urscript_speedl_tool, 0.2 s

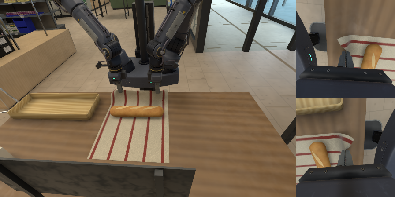R -181 469 668, 0 100 0, 10 0 100, 2. L 18 472 649, 0 100 1, -9 1 -100, 2. Base. Camera 1392, -4 63 78, 100 7 0

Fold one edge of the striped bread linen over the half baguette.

speedl(in_tool([-0.002, -0.195, -0.118, 0.00, 0.00, 0.00]), a=5) # right
rq_move(255) # right
speedl(in_tool([0.000, 0.194, -0.121, 0.00, 0.00, 0.00]), a=5) # left
rq_move(254) # left
set_base([0.000, 0.000, 0.00])
